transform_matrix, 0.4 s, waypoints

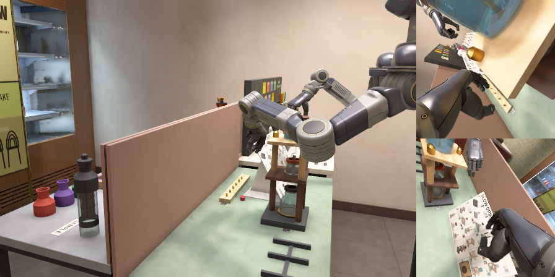R 417 -296 324, 0 0 -100, 76 65 0, 11, tips 18 29 107, 18 65 108, 6 43 74, -10 40 66, -22 39 59. L 546 50 252, 34 -13 -93, 30 95 -2, 41, tips 15 -19 124, 24 -75 125, 6 -75 125, -10 -40 66, -22 -40 59. Base. Camera 263 1254 559, 35 -91 -21, -93 -36 1
right matrix: -0.648 0.761 0.003 0.417 0.761 0.648 -0.003 -0.296 -0.004 0.000 -1.000 0.324; gripper: 0.011; thumb: 0.018 0.029 0.107; index: 0.018 0.065 0.108; middle: 0.006 0.043 0.074; ring: -0.010 0.040 0.066; little: -0.022 0.039 0.059
left matrix: -0.892 0.300 0.338 0.546 0.272 0.954 -0.129 0.050 -0.361 -0.023 -0.932 0.252; gripper: 0.041; thumb: 0.015 -0.019 0.124; index: 0.024 -0.075 0.125; middle: 0.006 -0.075 0.125; ring: -0.010 -0.040 0.066; little: -0.022 -0.040 0.059
base: 0.000 0.000 0.000

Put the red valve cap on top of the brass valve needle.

right matrix: -0.648 0.761 0.002 0.417 0.761 0.648 -0.002 -0.296 -0.003 0.000 -1.000 0.324; little: -0.021 0.039 0.060
left matrix: -0.822 0.412 0.394 0.561 0.372 0.911 -0.176 0.049 -0.431 0.002 -0.902 0.193; ring: -0.010 -0.040 0.065
